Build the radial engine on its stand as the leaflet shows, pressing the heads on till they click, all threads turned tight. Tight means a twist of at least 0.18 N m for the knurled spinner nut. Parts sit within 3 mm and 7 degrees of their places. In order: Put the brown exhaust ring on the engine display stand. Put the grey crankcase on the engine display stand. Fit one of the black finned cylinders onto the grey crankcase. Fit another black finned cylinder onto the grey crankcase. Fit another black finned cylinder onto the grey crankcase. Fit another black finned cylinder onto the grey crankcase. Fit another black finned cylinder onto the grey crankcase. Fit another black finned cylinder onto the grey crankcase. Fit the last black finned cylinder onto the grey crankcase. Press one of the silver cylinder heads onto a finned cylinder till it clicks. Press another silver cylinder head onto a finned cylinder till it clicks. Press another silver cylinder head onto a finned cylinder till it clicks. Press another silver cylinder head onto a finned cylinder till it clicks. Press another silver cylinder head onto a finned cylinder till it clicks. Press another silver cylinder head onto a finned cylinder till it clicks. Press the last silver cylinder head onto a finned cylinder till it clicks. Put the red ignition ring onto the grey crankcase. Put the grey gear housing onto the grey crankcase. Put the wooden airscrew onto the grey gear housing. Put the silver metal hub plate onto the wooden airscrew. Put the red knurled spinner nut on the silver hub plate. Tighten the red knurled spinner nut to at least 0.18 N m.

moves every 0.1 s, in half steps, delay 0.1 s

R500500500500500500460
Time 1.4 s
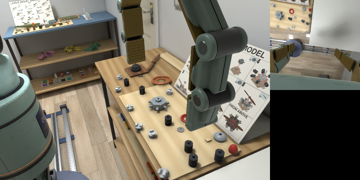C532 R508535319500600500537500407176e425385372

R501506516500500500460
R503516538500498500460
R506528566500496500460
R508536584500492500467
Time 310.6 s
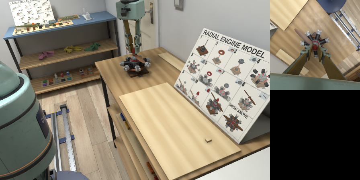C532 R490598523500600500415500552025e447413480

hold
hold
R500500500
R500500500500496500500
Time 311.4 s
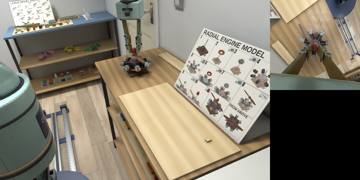C532 R490598523500600500401500516032e447413480

R500500500500416500500
R500500500500416500500
R500500500500416500500
R500500500500416500500
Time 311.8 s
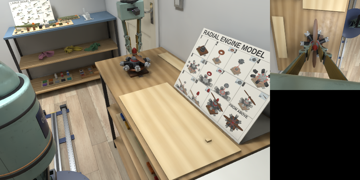C532 R490598523500600500411500455032e447412480

R500500500500418500500
R500500500500418500500
R500500500500416500500
R500500500500416500500
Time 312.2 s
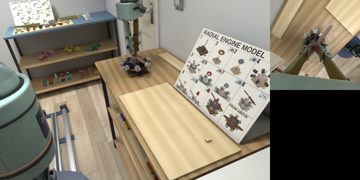C532 R490598523500600500454500411032e447412480

R500500500500416500500
R500500500500416500500
R500500500500418502500
R500500500500418500500
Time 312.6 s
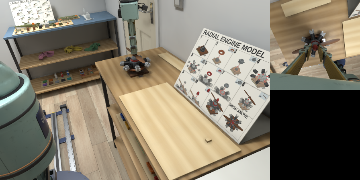C532 R490598523500600500514500401032e447412480

R502500500500416500500
R500500500500416500500
R500500500500416500500
R500500500500416500500
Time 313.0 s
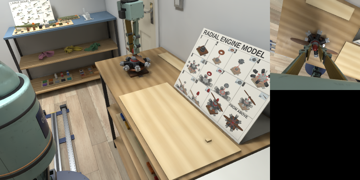C532 R490598523500600500569500428032e447412480

R500500500500416500500
R500500500500418500500
R500500500500418500500
R500500500500416500500
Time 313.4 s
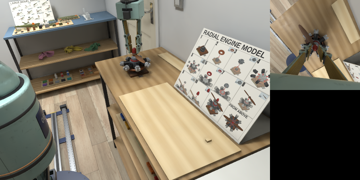C532 R490598523500600500598500481032e447412480

R500502500500416500500
R500500500500416500500
R500500500500418500500
R500500500500418500500
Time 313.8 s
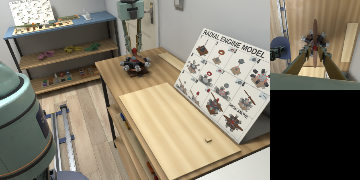C532 R490598523500600500591500542032e447413480

R500500500500416500500
R500500500500416500500
R500500500500416500500
R500500500500416500500
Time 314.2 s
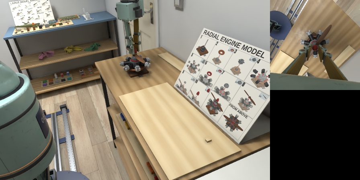C532 R490598523500600500549500587032e447413480

R500500500500416500500
R500500500500418500500
R500500500500418500500
R500500500500416500500
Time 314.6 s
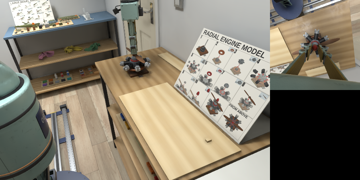C532 R490598523500600500490500599032e447413480

R500500500500434500500
R500500500500468500500
hold
hold
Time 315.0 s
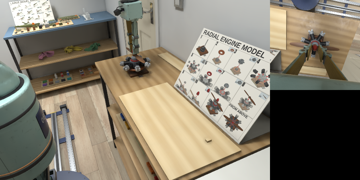C532 R490598523500600500461500592032e447413480

R500500500500502500489
hold
hold
hold
R500500500500506500500
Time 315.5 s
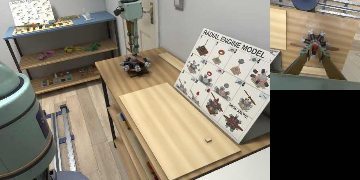C532 R490598523500600500461500592025e447413480

R500500500500534500496
R500500500502564500500
R500500500502580500500
R500500500500584500500
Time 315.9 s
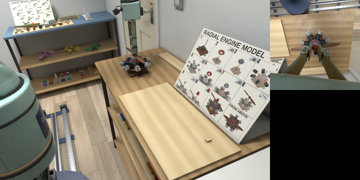C532 R490598523501600500500500600025e447412480

R500500500500584502500
R500500500500584500500
R500500500500584500500
R500500500500584500500
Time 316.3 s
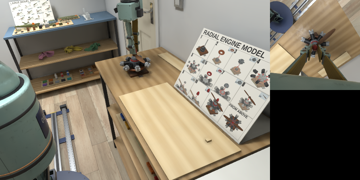C532 R490598523500600500559500581025e447412480

R500500500500584502500
R500500500500584500500
R500500500498582498500
R500500500498582500500
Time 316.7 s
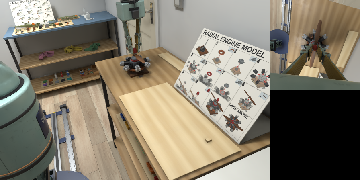C532 R490598523501600499595499532025e447413481

R498500500502584502500
R498500500502584500500
R500500498500584500500
R500500498498582500500
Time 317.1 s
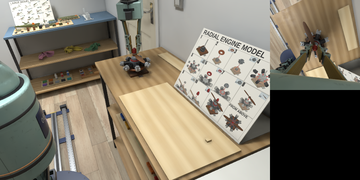C532 R490598523500600500596500471025e447412480

R498500500500582500500
R498500500500584500500
R498500500500584502500
R498500500500582502500
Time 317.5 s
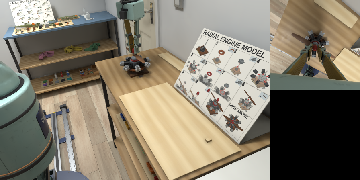C532 R490598523501600500561500420025e447412480

R498500500500582502500
R498500500500584500500
R498500500500584500500
R498500500500584500500
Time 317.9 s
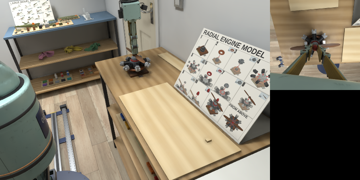C532 R490598523501600500503500400025e447413480

R498500500500582502500
R498500500500582502500
R498500500500584502500
R498500500500584500500
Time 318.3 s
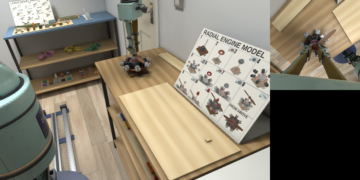C532 R490598523500600500444500417025e447413480

R498500500500582500500
R498500500500582500500
R498500500500584500500
R498500500500584500500
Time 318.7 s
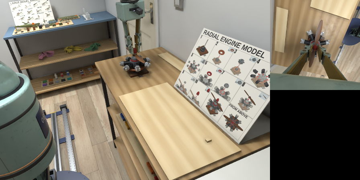C532 R490599523500600500406500465025e447413480

R498500500500584500500
R498500500500582500500
R498500500500582500500
R498500500500584500500
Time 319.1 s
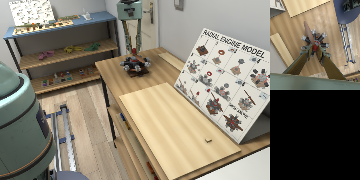C532 R490599523500600500403500526025e447413480

R498500500500562500500
R498500500500528500500
hold
hold
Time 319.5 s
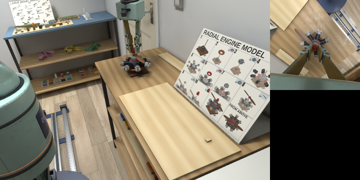C532 R490599523500600500415500552025e447413480

R498500500500498500510
R498500500500498500507
hold
hold
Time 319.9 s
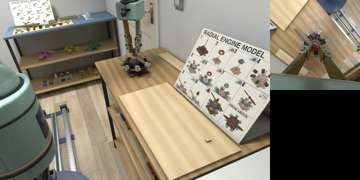C532 R490599523500600500414500552032e447413480

R502500500500492500500
R500500500500462500500
R500500500500432500500
R500500500500418500500
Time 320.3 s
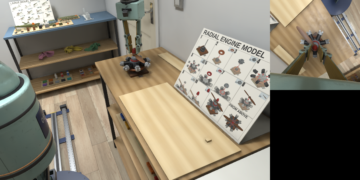C532 R490599523500600500404500528032e447413480

R500500500500416500500
R500500500500416500500
R500500500500416500500
R500500500500416500500
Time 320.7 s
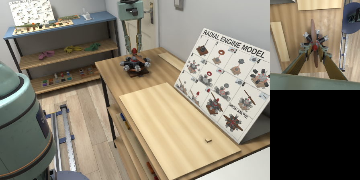C532 R490599523500600500403500474032e447413481

R500500500500416500500
R500500500500418500500
R500500500500418500500
R500500500500416500500
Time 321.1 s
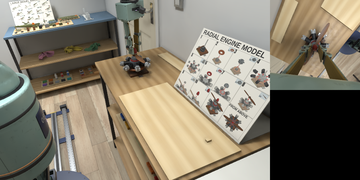C532 R490599523500600500443500418032e447413480

R500500500500416500500
R500500500500418500500
R500500500500418500500
R500500500500416500500
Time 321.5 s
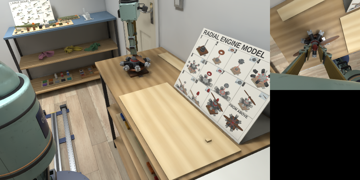C532 R490599523501600500501500400032e447413480

R500500500500416500500
R500500500500416500500
R500500500500416500500
R500500500500418500500
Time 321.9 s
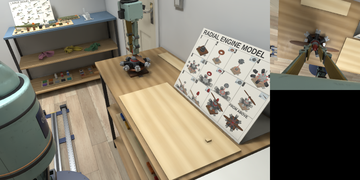C532 R490599523500600500559500420032e447412480

R500500500498418500500
R500500500498416500500
R500500502500416500500
R500500500500416500500
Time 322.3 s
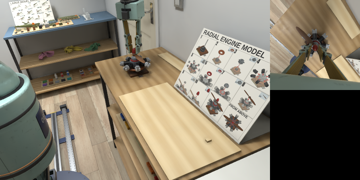C532 R490599523500600500595500469032e447413481

R500500500500420500500
R500500500500446500500
R500500500500478500500
hold
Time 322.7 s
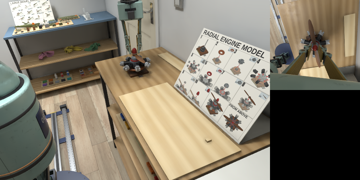C532 R490599523500600500600500509032e447413480

hold
R500500500500500500489
hold
hold
hold
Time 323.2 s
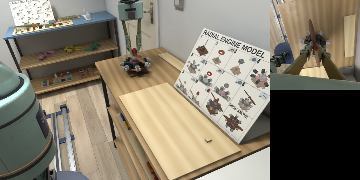C532 R490599523500600500600500509025e447413481

R500500498500514500500
R500500498500544500500
R500500498500572500500
R498500500500582500500
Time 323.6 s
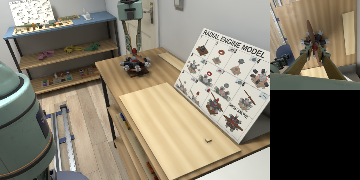C532 R490599523500600500600500495025e447413480

R498500500500584500500
R498500498500584500500
R498500498500584500500
R498500498500584500500
